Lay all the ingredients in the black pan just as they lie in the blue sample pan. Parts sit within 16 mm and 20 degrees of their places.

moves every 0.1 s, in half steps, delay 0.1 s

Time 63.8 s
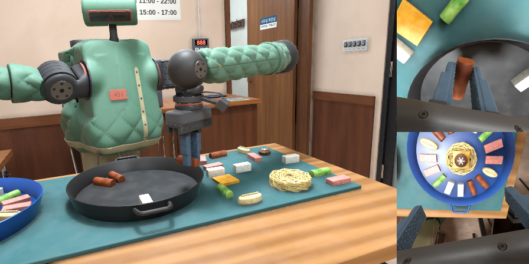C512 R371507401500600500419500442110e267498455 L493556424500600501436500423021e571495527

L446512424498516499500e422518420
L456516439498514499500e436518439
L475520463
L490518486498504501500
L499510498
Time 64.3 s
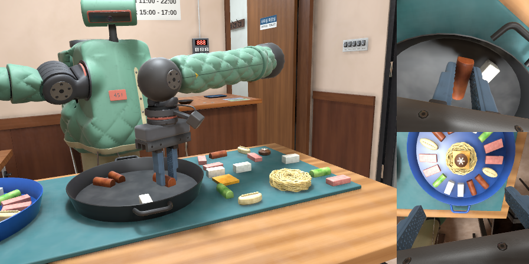C512 R371507401500600500419500442110e267498455 L481561408500600500427500432021e556498511

hold
hold
hold
L499520502
L499542502
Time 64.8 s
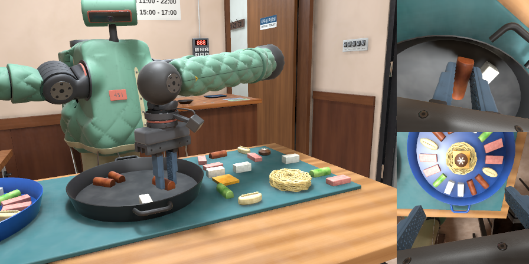C512 R371507401500600500419500442110e267498455 L481562407500600500427500432021e555499511

L501546504
L503530503
L501514502
L499506502500500500506
L499500502
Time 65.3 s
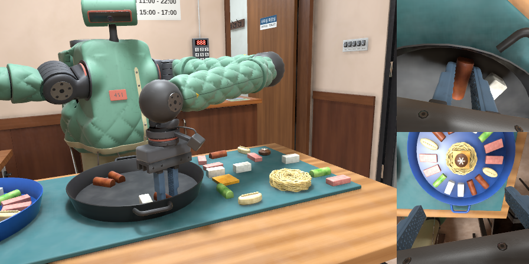C512 R371507401500600500419500442110e267498455 L481571407500600500427500432021e555504510

hold
L501498504
hold
hold
hold
L501472502
